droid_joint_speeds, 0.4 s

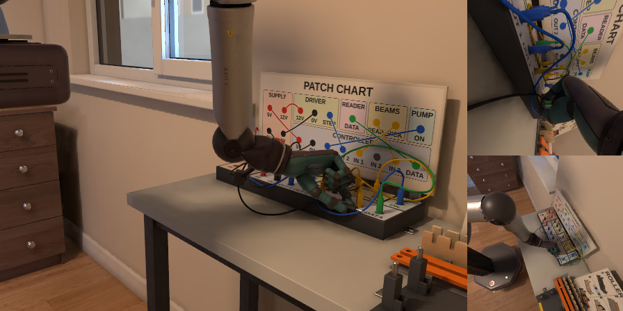R joints 28 78 10 97 17 -67 -61, 568 -258 44, 19 -73 -66, 96 0 28, 0, tips 14 36 124, 16 59 126, 7 44 71, -10 41 63, -21 39 57. Torso joints 777. Base. Camera -98 -701 332, 64 73 -25, 75 -66 1

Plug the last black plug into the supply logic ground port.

[0.07, -0.53, 0.24, 0.39, 0.26, 0.23, 0.02, 1.00, 0.001, 0.013, -0.002, 0.001, -0.010, -0.003, 0.000, 0.000, -0.006, 0.000, 0.000, -0.006, -0.001, 0.000, -0.005, 0.002, 0.000, 0.000, 0.000]
